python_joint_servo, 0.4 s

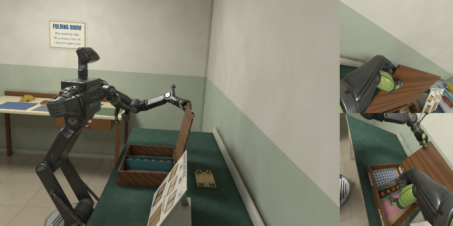R joints 85 80 -69 132 97 -65 5, 362 -223 305, 1 1 -100, 66 75 1, 31, tips 15 15 124, 15 78 125, 6 43 75, -10 40 66, -21 39 59. L joints 61 10 -24 58 70 -44 42, 725 21 366, 14 -96 -26, -99 -14 -2, 12, tips 15 -28 124, 15 -66 126, 6 -44 74, -10 -40 66, -21 -39 59. Torso joints 476. Base. Camera 826 -1886 777, -10 97 -23, 99 12 6
right.servo_j([1.477, 1.396, -1.198, 2.309, 1.696, -1.135, 0.079])
right.gripper.move(0.031)
right.move_thumb(0.015, 0.015, 0.124)
right.move_index(0.015, 0.078, 0.125)
right.move_middle(0.006, 0.043, 0.075)
right.move_ring(-0.010, 0.040, 0.066)
right.move_little(-0.021, 0.039, 0.059)
left.servo_j([1.072, 0.173, -0.422, 1.018, 1.213, -0.775, 0.735])
left.gripper.move(0.012)
left.move_thumb(0.015, -0.028, 0.124)
left.move_index(0.015, -0.066, 0.126)
left.move_middle(0.006, -0.044, 0.074)
left.move_ring(-0.010, -0.040, 0.066)
left.move_little(-0.021, -0.039, 0.059)
torso.move(0.476)
base.move(0.000, 0.000, 0.000)

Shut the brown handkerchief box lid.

right.gripper.move(0.030)
right.move_ring(-0.010, 0.040, 0.065)
left.servo_j([1.053, 0.182, -0.421, 1.057, 1.210, -0.777, 0.741])
left.gripper.move(0.011)
left.move_middle(0.006, -0.044, 0.075)
